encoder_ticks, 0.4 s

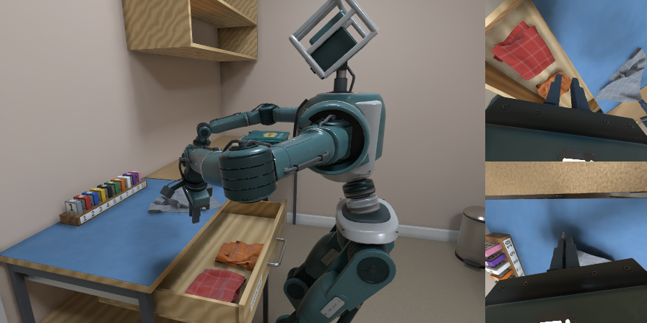R joints 87 32 -101 59 86 -62 -71, 656 -264 881, 31 0 -95, -93 -19 -30, 2. L joints 91 69 -101 122 84 -60 -85, 422 228 914, 23 -29 -93, 63 -68 37, 18. Torso joints 381. Base. Camera 56 956 1303, 27 -92 -27, -96 -28 -2
3043,2417,894,2725,3023,1339,1236,2,3081,2836,903,3431,3008,1369,1083,18,381,0,0,2048

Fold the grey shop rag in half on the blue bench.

3040,2413,897,2713,3016,1352,1231,0,3080,2702,918,3414,2951,1315,1391,22,381,0,0,2048
